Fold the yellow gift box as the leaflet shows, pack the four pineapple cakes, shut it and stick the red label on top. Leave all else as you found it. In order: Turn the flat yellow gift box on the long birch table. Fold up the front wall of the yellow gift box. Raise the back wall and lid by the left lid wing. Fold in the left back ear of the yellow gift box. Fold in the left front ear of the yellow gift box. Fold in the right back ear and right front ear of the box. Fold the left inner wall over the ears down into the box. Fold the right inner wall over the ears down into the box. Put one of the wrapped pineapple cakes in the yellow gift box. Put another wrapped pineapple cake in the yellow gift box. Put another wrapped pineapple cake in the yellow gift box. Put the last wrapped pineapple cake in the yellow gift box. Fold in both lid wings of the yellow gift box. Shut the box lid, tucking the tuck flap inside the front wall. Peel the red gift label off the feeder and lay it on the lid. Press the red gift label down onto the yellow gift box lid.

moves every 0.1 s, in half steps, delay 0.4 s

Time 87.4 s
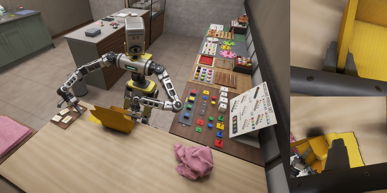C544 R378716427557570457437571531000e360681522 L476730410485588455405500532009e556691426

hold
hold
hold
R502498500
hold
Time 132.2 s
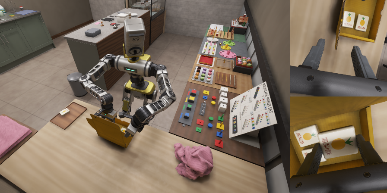C544 R437708396491598481409499541063e393662459 L476676363461591517541501591050e534655409

R497544492
R494568489
R494580487
R494570491
R497550496
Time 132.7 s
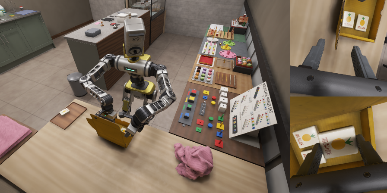C544 R437710395491598481409500541063e393663459 L476676363461591517541501591050e534655409

R500530498
R500516500500500500515
R500506500
hold
hold
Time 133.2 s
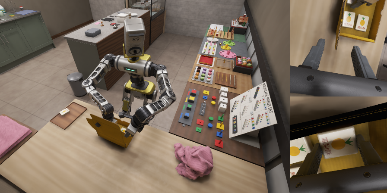C544 R435728393491598482409500541063e395672460 L476676363461591517541501591050e534655409

R500496500
R502472502
R505440505e491466497
R501408516e480452501
R486396529e469448507
R453422546
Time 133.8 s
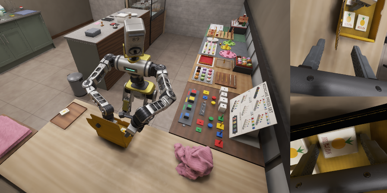C544 R435728393491598482409499541078e395673460 L476676363461591517541501591050e534655409

R417458562
R396484569
R392496572
R392502570500496500500e413500591
R389504568500488500503
